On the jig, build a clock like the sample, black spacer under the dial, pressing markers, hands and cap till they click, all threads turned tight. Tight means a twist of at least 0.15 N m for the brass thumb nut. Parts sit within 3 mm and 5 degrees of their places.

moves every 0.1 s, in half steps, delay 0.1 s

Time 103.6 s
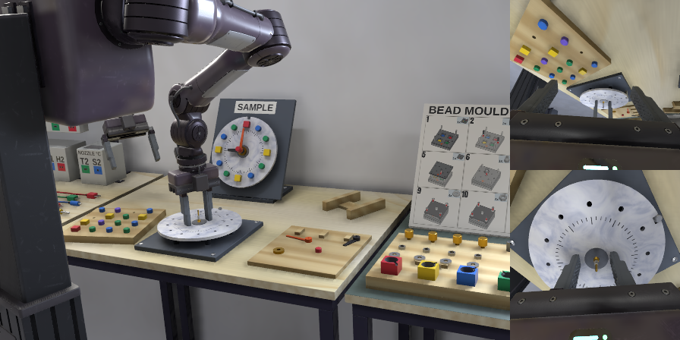C515 R458630614501600499587500550044e503523570 L414607669526584452588500548110e351507658

R505448493500496500492e514466499
R516454485500488500500e522464492
R530464473500476500500e531462485
R545472460500462500500
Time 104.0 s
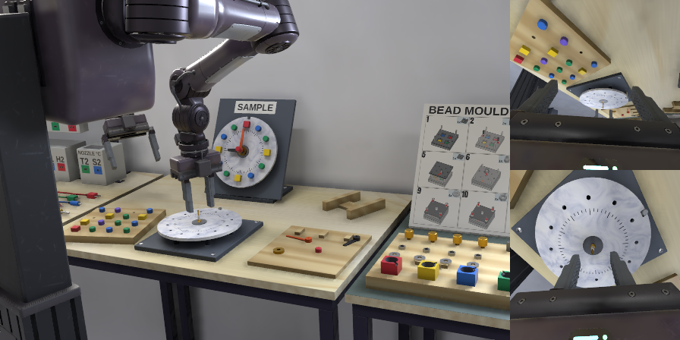C515 R462621612501600500581500559036e509515568 L414607669526584452588500548110e351506658

R560478453500446500500
R568486447498434501500
R570494443498426501500
R571500442501420502500e540458454
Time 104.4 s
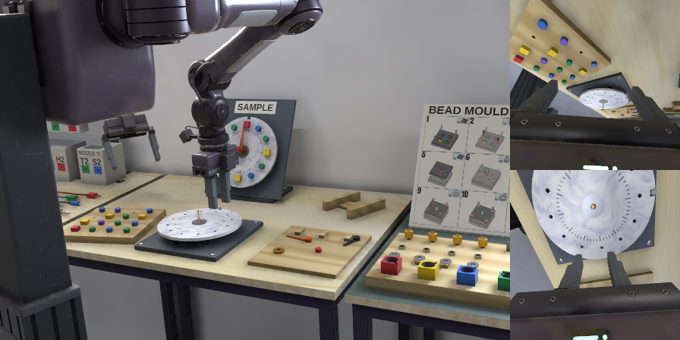C515 R476618601500600499544500590036e520506558 L415607669526584452588500548110e351506658

R570504443501418502500e541472449 Le508496504
R570508443500416500500e546502434
R570516443500418500500e544520428 Le508500504
R568526444500424500500e539528424
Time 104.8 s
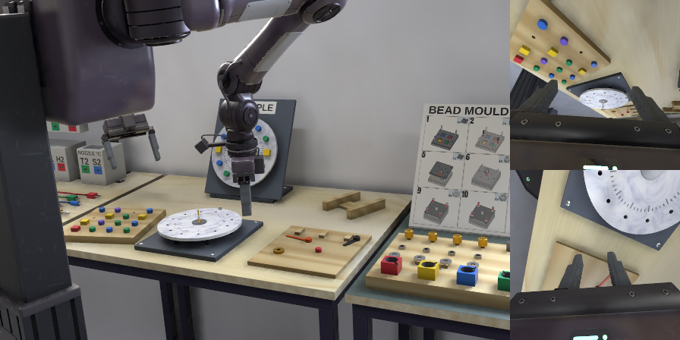C515 R492620588500600500483500599036e530504544 L414607669526584452588500548110e351506658

R562530452500434500500e528536433
R550538459500446500500e518538446
R534540472500462500500e509528470
R517538483500478500500e501526489
